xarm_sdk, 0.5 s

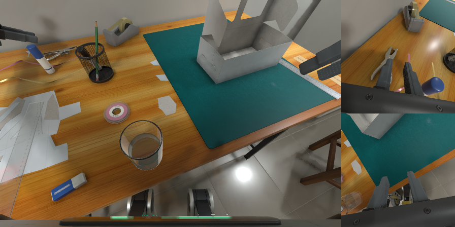R 327 -264 922, 32 27 -91, 0 -96 -29, 36. L 600 461 842, 57 -62 -54, -74 -68 0, 22. Base. Head 0 54. Camera 113 0 1087, 58 0 -81, 0 -100 0
right.set_servo_cartesian([327.3, -264.3, 921.5, -162.5, -17.6, -5.4])
right.set_gripper_position(279)
left.set_servo_cartesian([600.0, 461.3, 842.0, 179.9, -57.1, -47.4])
left.set_gripper_position(167)
base.move(0.0, 0.0, 0.0)
head.move(-0.1, 54.5)

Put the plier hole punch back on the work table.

right.set_servo_cartesian([327.4, -264.2, 921.7, -162.5, -17.7, -5.4])
left.set_servo_cartesian([555.2, 442.7, 928.5, 179.8, -57.1, -47.4])
base.move(-0.2, 0.0, 0.0)
